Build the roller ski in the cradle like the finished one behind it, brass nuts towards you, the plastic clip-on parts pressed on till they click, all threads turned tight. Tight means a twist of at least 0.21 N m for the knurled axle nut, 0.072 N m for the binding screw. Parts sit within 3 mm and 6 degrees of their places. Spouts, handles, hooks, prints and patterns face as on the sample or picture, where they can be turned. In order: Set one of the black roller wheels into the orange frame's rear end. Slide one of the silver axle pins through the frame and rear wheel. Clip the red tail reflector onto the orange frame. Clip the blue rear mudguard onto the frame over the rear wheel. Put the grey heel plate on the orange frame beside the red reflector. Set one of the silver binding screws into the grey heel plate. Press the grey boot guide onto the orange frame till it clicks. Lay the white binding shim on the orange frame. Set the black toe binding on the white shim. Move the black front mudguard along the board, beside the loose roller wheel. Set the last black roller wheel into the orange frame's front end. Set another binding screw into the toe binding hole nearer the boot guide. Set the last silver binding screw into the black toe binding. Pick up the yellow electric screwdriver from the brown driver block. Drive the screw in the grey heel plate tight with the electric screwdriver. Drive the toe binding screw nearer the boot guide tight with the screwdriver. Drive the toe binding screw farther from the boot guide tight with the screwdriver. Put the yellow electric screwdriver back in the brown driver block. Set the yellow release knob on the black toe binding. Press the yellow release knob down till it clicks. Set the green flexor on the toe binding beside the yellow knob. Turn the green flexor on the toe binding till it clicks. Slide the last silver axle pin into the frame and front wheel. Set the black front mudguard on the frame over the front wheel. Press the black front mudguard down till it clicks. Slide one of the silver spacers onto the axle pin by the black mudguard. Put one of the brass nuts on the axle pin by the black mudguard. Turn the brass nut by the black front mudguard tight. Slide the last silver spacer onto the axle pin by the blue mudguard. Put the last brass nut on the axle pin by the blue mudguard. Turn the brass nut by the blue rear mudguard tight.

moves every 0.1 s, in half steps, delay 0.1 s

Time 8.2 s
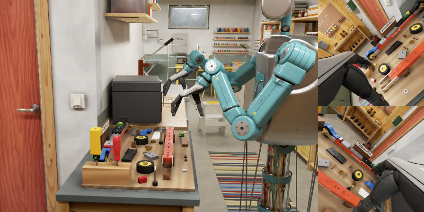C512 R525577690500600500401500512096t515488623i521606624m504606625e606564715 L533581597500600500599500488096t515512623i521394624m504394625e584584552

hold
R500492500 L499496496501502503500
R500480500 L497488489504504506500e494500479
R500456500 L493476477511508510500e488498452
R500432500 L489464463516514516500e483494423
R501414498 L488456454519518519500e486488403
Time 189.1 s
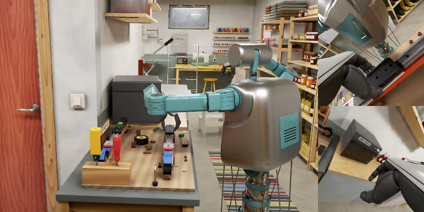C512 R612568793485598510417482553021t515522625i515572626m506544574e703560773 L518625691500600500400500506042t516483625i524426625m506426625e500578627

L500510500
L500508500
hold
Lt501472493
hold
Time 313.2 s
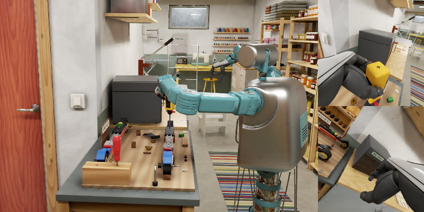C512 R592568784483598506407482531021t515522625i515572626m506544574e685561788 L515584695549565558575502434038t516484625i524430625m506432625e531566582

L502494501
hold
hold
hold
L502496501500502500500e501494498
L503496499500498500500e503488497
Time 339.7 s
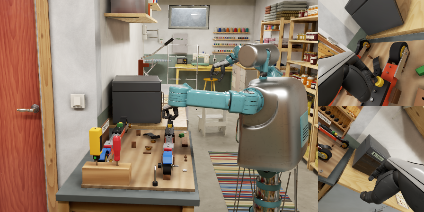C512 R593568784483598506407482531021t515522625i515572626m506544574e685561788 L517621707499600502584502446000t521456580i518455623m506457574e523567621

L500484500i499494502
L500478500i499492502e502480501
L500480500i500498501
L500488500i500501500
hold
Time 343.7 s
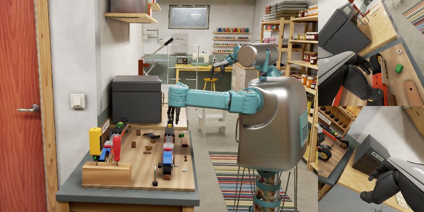C512 R592568784483598506407482531021t515522625i515572626m506544574e685561788 L524620715500600500536500407052t515486625i524419626m506420625e523568620

L513512517500538500500t500503500i501500500m500499500
L515514518500538500500i500499500
L515514518500538500500i500499500
L513514517500538500500
L513512517500538500500
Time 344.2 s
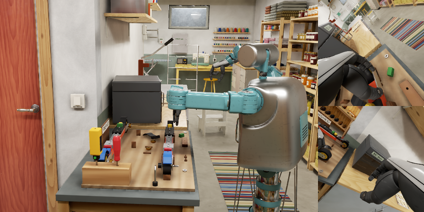C512 R592568784483598506407482531021t515522625i515572626m506544574e685561788 L528624720500600500501500400048t515485624i524421625m506422625e524572624

L515512518500540500500
L515512518500540500500
L513514517500538500500
L513514517500538500500
L515514518500538500500
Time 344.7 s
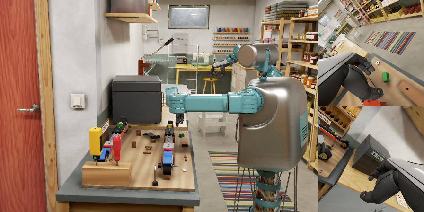C512 R592568784483598506407482531021t515522625i515572626m506544574e685561788 L532627725500600500466500406049t515485624i524422625m506422625e525577632

L515512518500538500500
L513512517500538500500
L512514514500538500500e517506544
L510520514499530502500
L507522511501522503500
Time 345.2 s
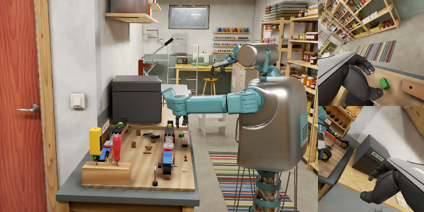C512 R592568784483598506407482531021t515522625i515572626m506544574e685560788 L536630729501600500436500423049t515485624i524422625m506422625e529582643

L504522506500512500500
L502516501
L500510500500500500500
hold
hold
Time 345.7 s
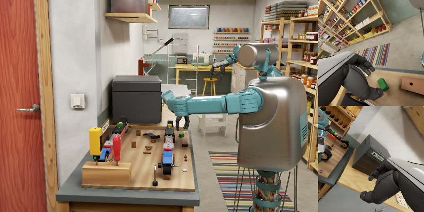C512 R592568784483598506407482531021t515522625i515572626m506544574e685560788 L537635731500600500428500430049t515485624i524422625m506422625e531584647

hold
L501504498
L501510498
L501520498
L501528498
L501532498
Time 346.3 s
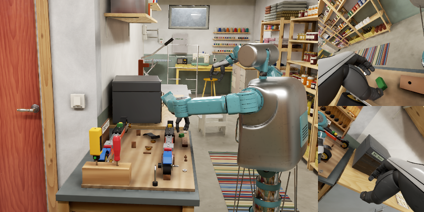C512 R592568784483598506407482531021t515522625i515572626m506544574e685560788 L537638730500600500428500430049t515485624i524422625m506422625e531585647

L500530500
L500522500
L500514500
hold
L500502500
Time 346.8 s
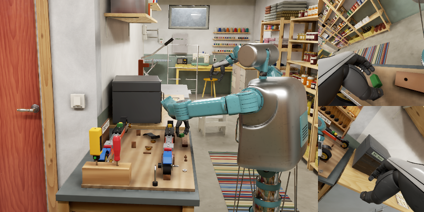C512 R592568784483598506407482531021t515522625i515572626m506544574e685560788 L537644730500600500428500430049t515485624i524422625m506422625e532589647

Lt500497500i500502500m500502500
Lt500494500i500505500m500505500
hold
Lt500495500i500504500m500504500
Lt500496500i500504500m500504500
Lt500496500i500504500m500504500
Lt500496500i500504500m500504500
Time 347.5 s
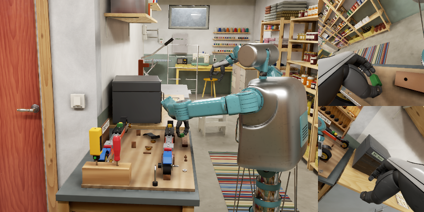C512 R592568784483598506407482531021t515522625i515572626m506544574e685560788 L537644730500600500428500430037t516479624i524427625m506427625e532589647

Lt500496500i500504500m500504500
Lt499496500i500504500m500504500
Lt499501500i500499500m500502500
Lt501486497i499505499m500505498
Lt503472490i498512496m500511495
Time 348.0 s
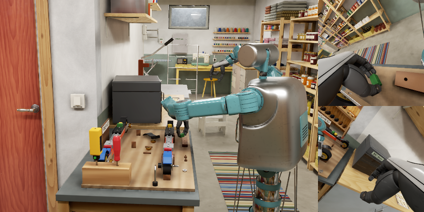C512 R592568784483598506407482531021t515522625i515572626m506544574e685560788 L537644730500600500428500430030t515476625i524432625m506432625e532589647

Lt504462484i498518494m499517493
Li498518494m499517493
Li498520494m499518492
Li498519494m500519492
hold
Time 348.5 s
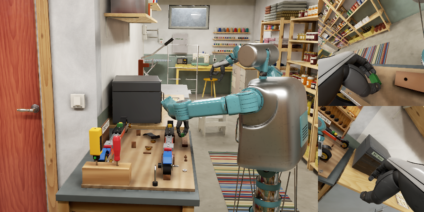C512 R592568784483598506407482531021t515522625i515572626m506544574e685560788 L537644730500600500428500430025t516472624i524432625m506432625e532589647

Lt502472489i497516495m500516494
L500494500t502476492i497513496m499514495
L500486500m499513495
L500468500
L500448500
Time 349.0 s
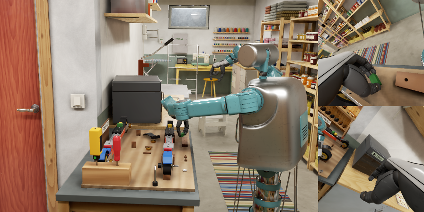C512 R592568784483598506407482531021t515522625i515572626m506544574e685560788 L537643730500600500428500430026t516473624i524432625m506432625e532588647

L499440497500494500500e487464487
L496444492500484500500
L491458489500474500500
L488474486500466500500
L489486484500462500500
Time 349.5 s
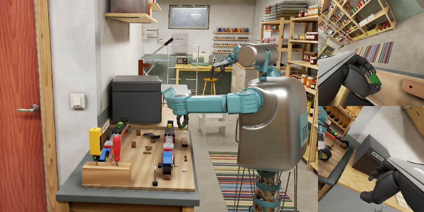C512 R592568784483598506407482531021t515522625i515572626m506544574e685561788 L536629729500600500436500423026t516473624i524432625m506433625e528581642

L489488482500460500500t503472490i498514496m499513495
L489486482501460498500t503469488i498516495m499515494
L489486482501460498500t504466486i498518494m499517493e490474461
L489486484500460500500t504464485i497519494
L489488484500460500500
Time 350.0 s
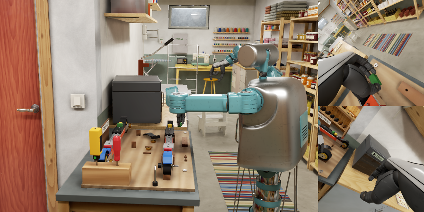C512 R592568784483598506407482531021t515522625i515572626m506544574e685561788 L533626724500600500467500405025t516473624i524433625m505433625e525576631

L489488482500460500500t501466485m501522491
L489486482500460500500t500469486i499507498m501527488
L489486484500460500500
L489486484500460500500
L489488484500460500500
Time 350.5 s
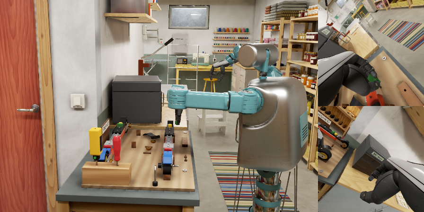C512 R592568784483598506407482531021t515522625i515572626m506544574e685561788 L530622720500600500503500400017t517468623i523443623m508429626e524570624

L487488481500460500500t501471487i499503499m497526488e500478487
L489488482498460499500t501472488i499502499
L489486482498460499500t501476491i500499500m498524490
L489486484500460500500t500479492m500523490
L489486484500460500500
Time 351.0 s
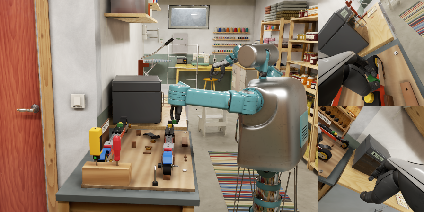C512 R592568784483598506407482531021t515522625i515572626m506544574e685561788 L527619715500600499539500408017t516468623i523443623m505429626e524565621

L489488484500460500500
L489488484500460500500
L489486484500460500500
L489486482500460500500e503482505
L491486482500460500500
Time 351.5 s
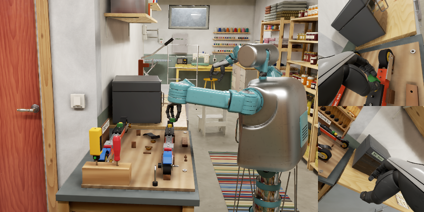C512 R592568784483598506407482531021t515522625i515572626m506544574e685561788 L524615710500600500569500428018t516469623i523442623m507429626e524563621

L490488484500460500500
L489488484498460499500
L487488483498460499500
L489486484500460500500
L489486482500460500500i500500501m498524489
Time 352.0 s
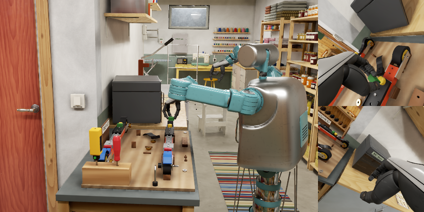C512 R592568784483598506407482531021t515522625i515572626m506544574e685561788 L521612706500600500591499458018t516469623i523442623m507429626e525560624

L489492484500464500500e504490514
L490504486500468500500e503496516
L493522489499476502500t499477491i499501499e501504511
L497540495497486501500
L499542497t499476491i499502499m501524489
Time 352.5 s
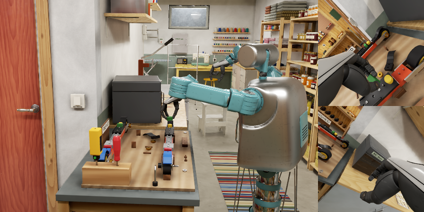C512 R592568784483598506407482531021t515522625i515572626m506544574e685561788 L518612702500600500599500488018t517468623i523442624m504430626e525559627

L500530500t499475490
L500516500m501525488
L500506500t498474490
Lt498473489
hold
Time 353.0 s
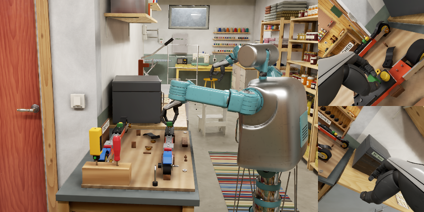C512 R592568784483598506407482531021t515522625i515572626m506544574e685561788 L518619702500600499599500490018t517469623i523442623m507430626e525562629

Li500501500m498526488
hold
L502502501500504500500
L504502501499510502500
L506504502497518503500
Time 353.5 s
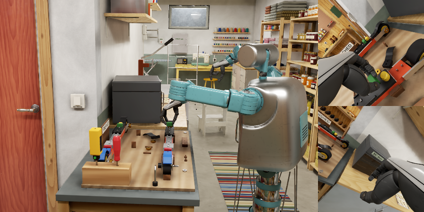C512 R592568784483598506407482531021t515522625i515572626m506544574e685561788 L518619702500600499599500489018t515469623i523442624m507429626e525562628

L506506502496524507500t501472488m498527486
L506508502496520505500
L504508501497514503500t501470487i500502499m501528486
L502508501t498473489i498509496m507524489
L500506500t495474488m508526487
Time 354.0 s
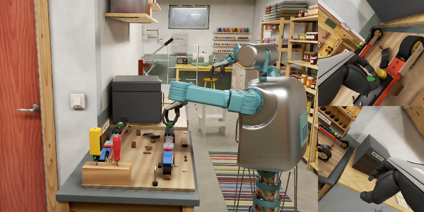C512 R592568784483598506407482531021t515522625i515572626m506544574e685561788 L519620702496600496596503473013t519465623i523443623m497431624e525563627

Lt494474488
L500502500t494472487i499506497
hold
hold
Lt495472487m505528486
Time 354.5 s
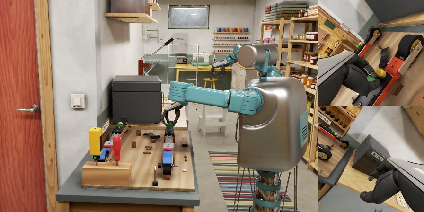C512 R592568784483598506407482531021t515522625i515572626m506544574e685561788 L519621702495600496596503472013t517466623i522446622m500430625e525563627

Lt497485494i500502499m504517493
L500502500t501500500i500500501m499501500
L500504500t505499500i500497501m494501500
L502504501t503499500
Lm499500499
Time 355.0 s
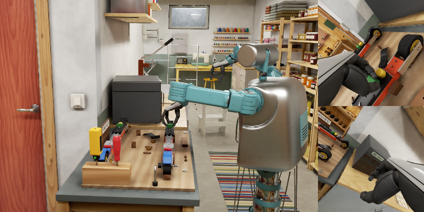C512 R592568784483598506407482531021t515522625i515572626m506544574e685561788 L519621702495600496596503472017t516470624i522447622m501429626e525563627

L499504502
Li500497500m499501499
Li500497501
Lt501498499i500496501
Li501496502
